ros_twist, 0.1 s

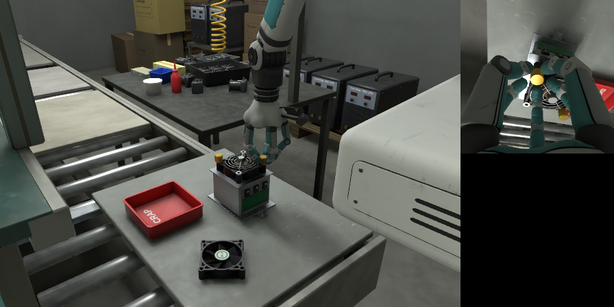R 588 -175 145, 0 0 -100, 68 73 0, 29, tips 0 -23 147, 21 -7 147, 13 18 147, -13 18 147, -22 -7 147. Base. Camera 28 453 566, 66 -60 -44, -68 -73 -1

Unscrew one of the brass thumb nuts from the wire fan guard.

twist: {linear: {x: -0.003, y: 0.000, z: 0.000}, angular: {x: 0.00, y: 0.00, z: -1.93}}
gripper: {position: 0.029}
thumb: {thumb_x: 0.000, thumb_y: 0.000, thumb_z: 0.000}
index: {index_x: 0.000, index_y: 0.000, index_z: 0.000}
middle: {middle_x: 0.000, middle_y: 0.000, middle_z: 0.000}
ring: {ring_x: 0.000, ring_y: 0.000, ring_z: 0.000}
little: {little_x: 0.000, little_y: 0.000, little_z: 0.000}
cmd_vel: {linear: {x: 0.000, y: 0.000}, angular: {z: 0.00}}
